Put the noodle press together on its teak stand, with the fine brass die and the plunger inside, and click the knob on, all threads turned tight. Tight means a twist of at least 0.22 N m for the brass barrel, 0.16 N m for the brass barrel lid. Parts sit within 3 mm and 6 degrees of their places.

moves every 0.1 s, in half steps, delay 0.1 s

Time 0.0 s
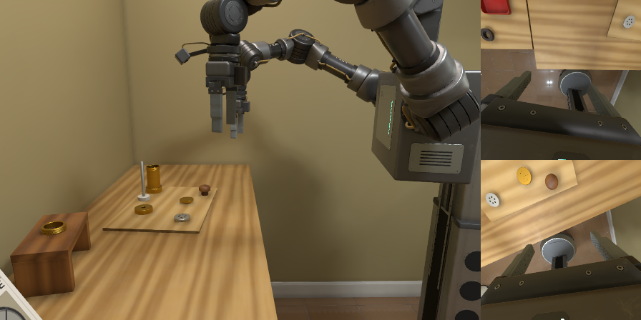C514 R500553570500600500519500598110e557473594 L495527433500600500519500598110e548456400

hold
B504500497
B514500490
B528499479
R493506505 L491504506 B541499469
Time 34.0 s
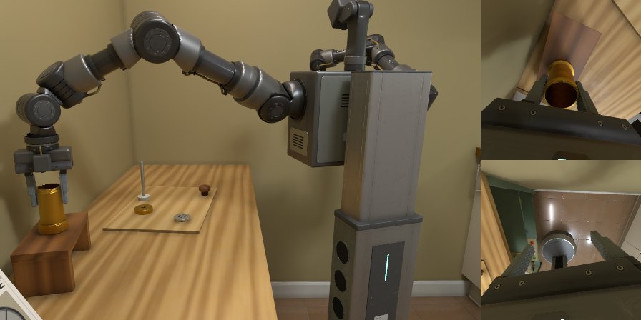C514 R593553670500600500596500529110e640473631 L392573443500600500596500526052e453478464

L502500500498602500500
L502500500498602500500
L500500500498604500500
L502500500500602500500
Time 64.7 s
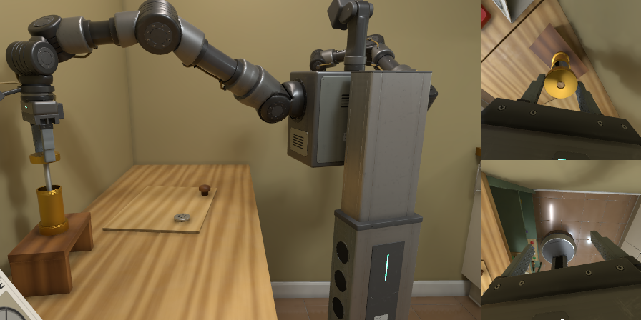C514 R593553671500600500596500529110e640473631 L393546443500600500431500573060e455472466

L500512500
L500516500
L502516500
L502516500
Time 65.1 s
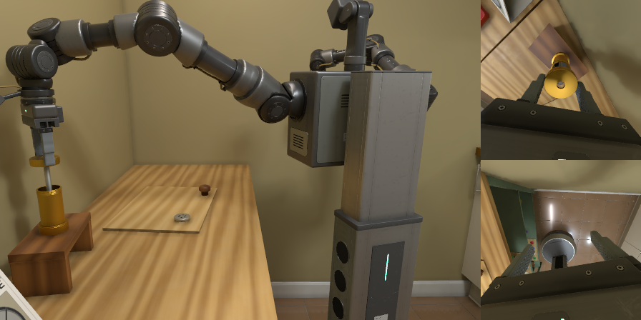C514 R593553670500600500596500529110e640473631 L392549443500600500431500573060e455473465

L502514500
L500508502
hold
hold
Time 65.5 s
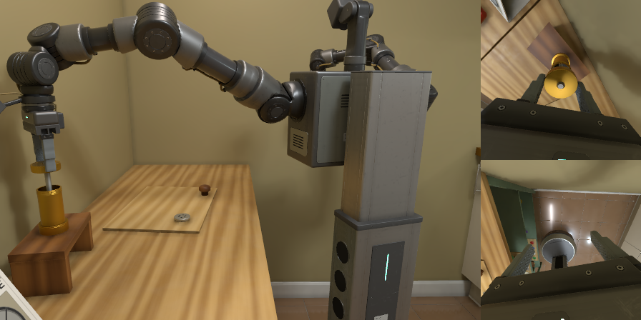C514 R593553670500600500596500529110e640473631 L393552443500600500431500573060e455475464

hold
L502514500
L502532500
L502542500
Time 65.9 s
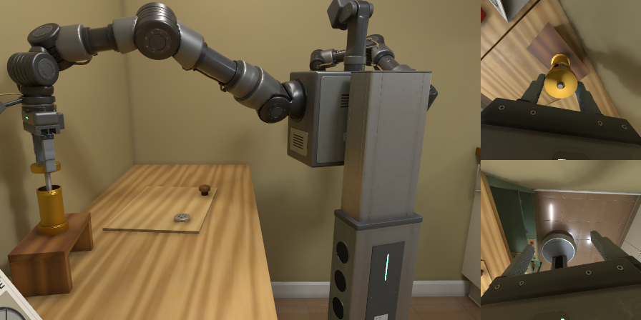C514 R593553671500600500596500529110e640473631 L393553443500600500431500573060e455475463

L500542500
L500534500
L502522500
L502514500
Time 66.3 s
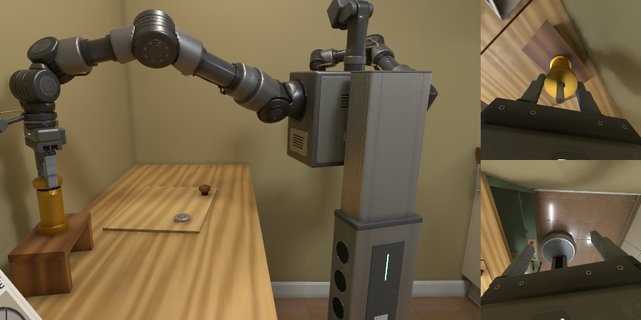C514 R593553670500600500596500529110e640473631 L392562443500600500431500573060e455480460

L502510500
L500506500
hold
hold
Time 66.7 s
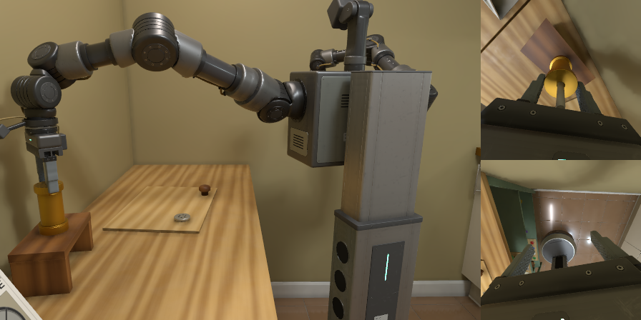C514 R593553671500600500596500529110e640473631 L393564443500600500431500573060e454482459

L500502500500546500500
L500502500500592500500e505474513
L500502500500614500500
L500502500500614500500
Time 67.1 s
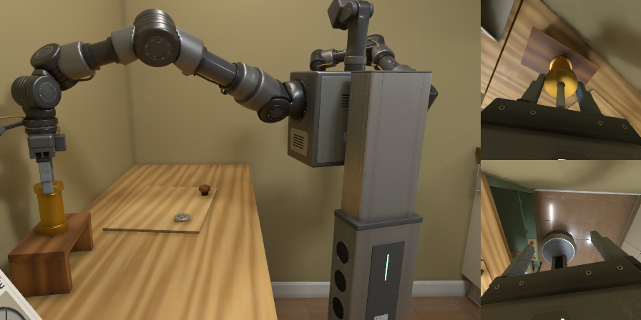C514 R593553671500600500596500529110e640473631 L393564443500600500467500594060e455479460

L500502500500616500500
L500502500500614500500
L500502500500614500500
L500502500500614500500
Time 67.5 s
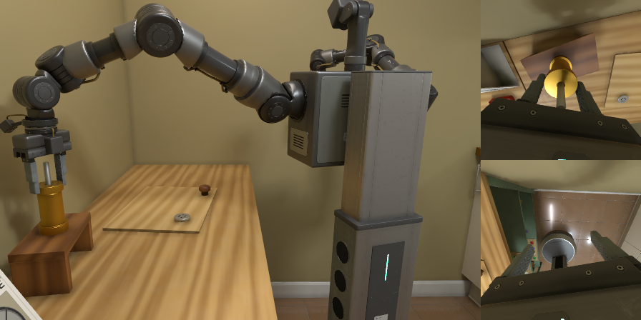C514 R593553671500600500596500529110e640473631 L393564443500600500547500588060e455474464

L500500500500616500500
L500500500498614500500
L500500500498614500500
L500500500500614500500e491490528
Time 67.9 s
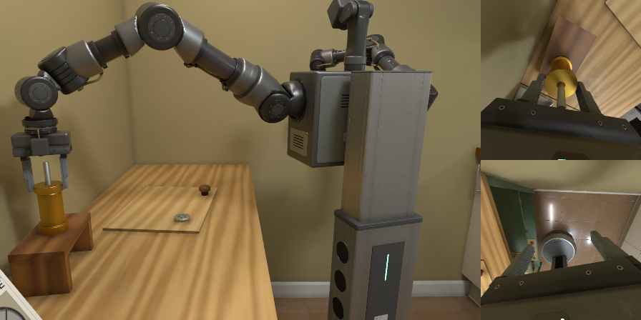C514 R593553670500600500596500529110e640473631 L393564443500600500597500525060e455471468

L500500500500614500500
L500500500498612500500
L500500502498614500500
L500500502500610500500
